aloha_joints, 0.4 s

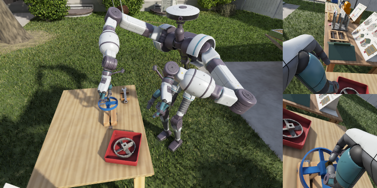R joints 140 25 -131 98 81 -32 54, 788 1 1066, 0 0 -100, 88 47 0, 4, tips 24 40 132, 27 73 136, 9 56 78. L joints 76 64 -44 127 33 -102 128, 701 367 1176, 61 -19 -77, -29 -96 1, 34, tips 22 -21 153, 21 -95 154, 9 -54 93. Torso joints 491. Base. Camera 1174 859 1786, -51 -63 -59, -78 62 1
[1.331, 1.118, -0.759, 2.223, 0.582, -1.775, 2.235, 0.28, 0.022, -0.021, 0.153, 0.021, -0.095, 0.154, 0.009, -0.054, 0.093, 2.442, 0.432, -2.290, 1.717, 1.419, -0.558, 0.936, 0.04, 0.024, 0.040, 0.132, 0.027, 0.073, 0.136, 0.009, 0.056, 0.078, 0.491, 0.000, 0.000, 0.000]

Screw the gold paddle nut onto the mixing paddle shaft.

[1.339, 1.120, -0.752, 2.225, 0.589, -1.778, 2.231, 0.29, 0.022, -0.021, 0.153, 0.022, -0.095, 0.154, 0.009, -0.054, 0.093, 2.387, 0.384, -2.161, 1.757, 1.190, -1.049, 1.657, 0.00, 0.026, 0.049, 0.129, 0.028, 0.063, 0.131, 0.009, 0.056, 0.078, 0.488, 0.000, 0.000, 0.000]
